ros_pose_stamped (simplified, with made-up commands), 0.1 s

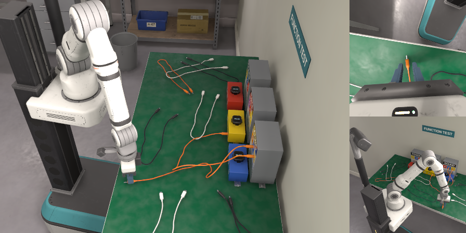R 366 -301 32, 0 0 -100, -38 93 0, 25. Base. Camera 719 -1058 1090, -17 71 -68, 97 23 0
pose: {position: {x: 0.3663, y: -0.3013, z: 0.0324}, orientation: {x: 0.191, y: -0.982, z: 0.001, w: 0.001}}
gripper: {position: 0.0251}
base: {forward: 0.0000, left: 0.0000, turn_left: 0.000}

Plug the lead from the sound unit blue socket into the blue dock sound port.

pose: {position: {x: 0.3674, y: -0.3011, z: 0.0172}, orientation: {x: 0.196, y: -0.981, z: 0.001, w: 0.001}}
base: {forward: 0.0001, left: 0.0000, turn_left: 0.000}
